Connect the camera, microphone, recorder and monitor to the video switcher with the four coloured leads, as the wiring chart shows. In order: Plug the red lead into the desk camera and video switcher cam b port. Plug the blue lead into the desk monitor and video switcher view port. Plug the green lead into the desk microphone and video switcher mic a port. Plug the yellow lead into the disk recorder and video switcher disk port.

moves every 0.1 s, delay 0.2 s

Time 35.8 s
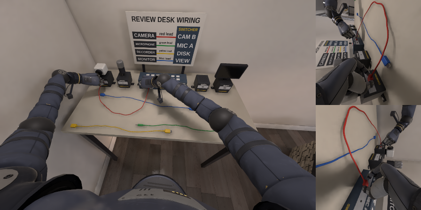C552 R486629395507571570400504506006t517532624i521561626m507545562r490543556l478541551e560589303 L403629401502571570400499504005t515466624i515437625m507454563r490457556l478458551e395590295

R500499501t503525490 L501499502t504477491i504523491
R500498503t502512497i500487496 L500499503t502489497i502511497
Rt501500500i502499500 Lt499500500i500499500
Rt500498500i503501500 Lt499502500i500498500
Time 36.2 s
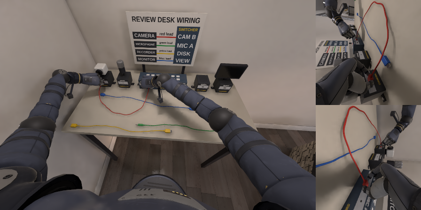C551 R486629396507571570400504505006t518532624i518561626m507545562r490543556l478541551e559588305 L403629402502572570400499505005t515466624i515437626m507454563r490457556l478458551e396590297

Rt499498500i502503500 Lt499503500i499497500
Rt499497500i501504500 Lt500504500i500497500
Rt498492500i500509500m500499503r500498502l500499501 Lt500508500i500494500m500501503r500502502l500501502
Rt498494499i497507499m500498507r500497504l500499503 Li500496500m500501504r500501504l500501503
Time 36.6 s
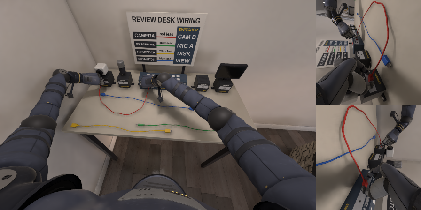C551 R486628396507571570400504505010t518529625i521564626m507545562r490543556l478541551e559588304 L403629402502572570400499504010t515469624i515433626m507454563r490457556l478458551e397589297

Rt498496500m500499508r500498507l501497504 Lt500505500m500502507r500503504l501502506
Ri497500499m500499507l501499505 Lm500501507r500501506l501501504
Rt499500500i497499500m500500505r500500503 Lm500500503r500500504l500500503
Rr500500502l500500502 Lm500500502r500500504l500500502
